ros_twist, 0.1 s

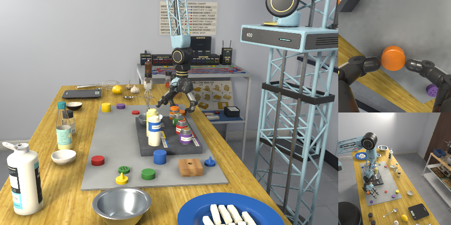R 372 -287 928, 0 0 -100, 41 -91 -1, 42, tips 0 -36 158, 30 124 157, 0 29 160, -30 125 157. Base. Camera 1219 1116 1455, -46 -83 -31, -88 48 2

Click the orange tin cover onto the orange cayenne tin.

twist: {linear: {x: 0.000, y: 0.000, z: 0.018}, angular: {x: 0.00, y: 0.00, z: 0.00}}
gripper: {position: 0.034}
thumb: {thumb_x: 0.000, thumb_y: 0.000, thumb_z: 0.000}
index: {index_x: 0.000, index_y: 0.000, index_z: 0.000}
middle: {middle_x: 0.000, middle_y: -0.017, middle_z: 0.001}
ring: {ring_x: 0.000, ring_y: 0.000, ring_z: 0.000}
cmd_vel: {linear: {x: 0.000, y: 0.000}, angular: {z: 0.00}}
